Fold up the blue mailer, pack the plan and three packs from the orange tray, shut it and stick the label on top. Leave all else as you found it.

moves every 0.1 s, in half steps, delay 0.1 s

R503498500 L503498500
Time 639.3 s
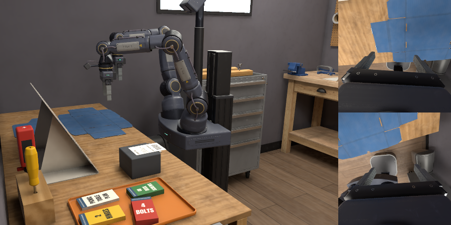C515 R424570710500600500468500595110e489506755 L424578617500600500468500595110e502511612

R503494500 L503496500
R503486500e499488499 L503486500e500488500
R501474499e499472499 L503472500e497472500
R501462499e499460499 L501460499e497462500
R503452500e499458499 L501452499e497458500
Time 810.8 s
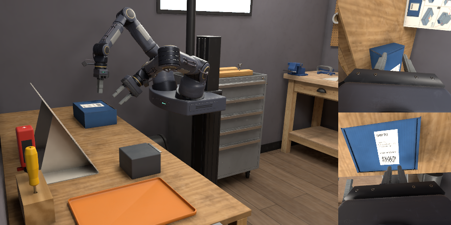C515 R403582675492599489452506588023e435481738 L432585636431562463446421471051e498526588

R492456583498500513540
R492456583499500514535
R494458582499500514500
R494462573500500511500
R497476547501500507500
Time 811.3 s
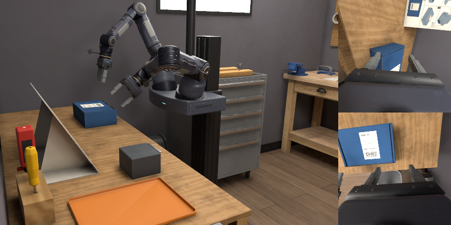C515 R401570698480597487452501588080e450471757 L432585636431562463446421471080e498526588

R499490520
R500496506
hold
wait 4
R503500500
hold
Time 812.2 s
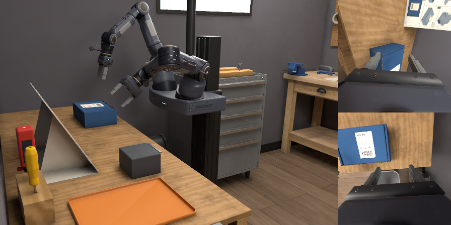C515 R400568702478597488452500588080e454470762 L432585636431562463446421471080e498526588

R503498500
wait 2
L515480484
L528460463
L536452456
L534452457e594456487
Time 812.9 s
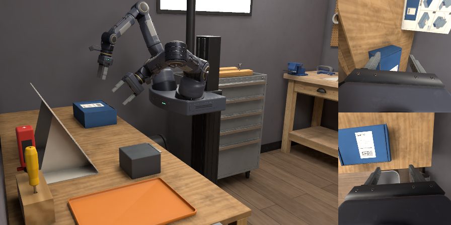C515 R400568702478597488452500588080e454470762 L436580631431562463446421471080e506522586

L530454459e594462492
L527462464
L518476478
L509488489
hold
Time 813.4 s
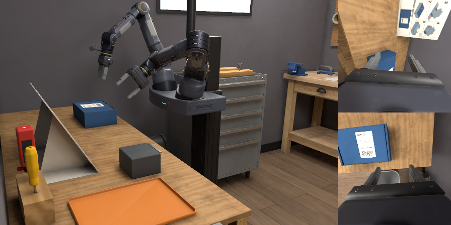C515 R400568702478597488452500588080e454470762 L442571622431562463446421471080e528511585

hold
hold
hold
hold
hold
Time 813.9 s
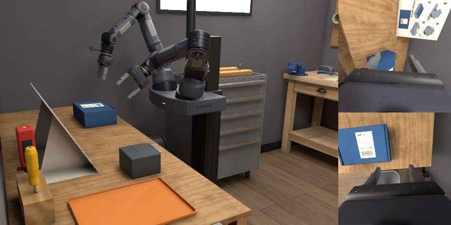C515 R400568702478597488452500588080e454470762 L442571622431562463446421471080e529511585

hold
hold
hold
hold
hold
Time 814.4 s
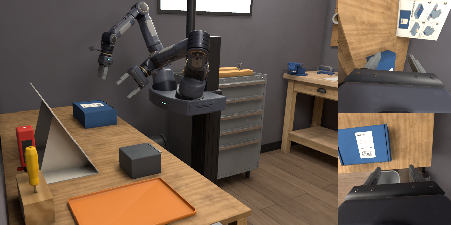C515 R400568702478597488452500588080e454470762 L442571622431562463446421471080e529511585

done
